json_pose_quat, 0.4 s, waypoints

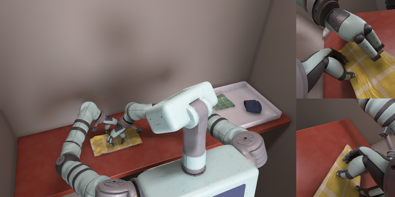R 512 131 25, 0 0 -100, 6 100 0, 34, tips 12 16 105, 18 62 105, 4 62 105. L 591 131 26, 0 0 -100, 0 100 0, 34, tips 12 -16 105, 18 -62 105, 4 -62 105. Base. Camera -274 268 947, 72 -28 -63, -36 -93 -1
{"right": {"position": [0.512, 0.131, 0.025], "rotation": [0.001, -0.028, -1.000, 0.000], "gripper": 0.034, "thumb": [0.012, 0.016, 0.105], "index": [0.018, 0.062, 0.105], "middle": [0.004, 0.062, 0.105]}, "left": {"position": [0.591, 0.131, 0.026], "rotation": [0.001, 0.000, -1.000, 0.002], "gripper": 0.034, "thumb": [0.012, -0.016, 0.105], "index": [0.018, -0.062, 0.105], "middle": [0.004, -0.062, 0.105]}, "base": [0.000, 0.000, 0.000]}

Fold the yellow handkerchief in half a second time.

{"right": {"position": [0.511, 0.132, 0.008], "rotation": [0.002, -0.015, -1.000, 0.000], "thumb": [0.013, 0.016, 0.105], "middle": [0.004, 0.063, 0.105]}, "left": {"position": [0.591, 0.130, 0.008], "rotation": [0.001, -0.014, -1.000, 0.000], "thumb": [0.013, -0.016, 0.105], "index": [0.018, -0.063, 0.105], "middle": [0.004, -0.063, 0.105]}, "base": [0.000, 0.000, -0.001]}
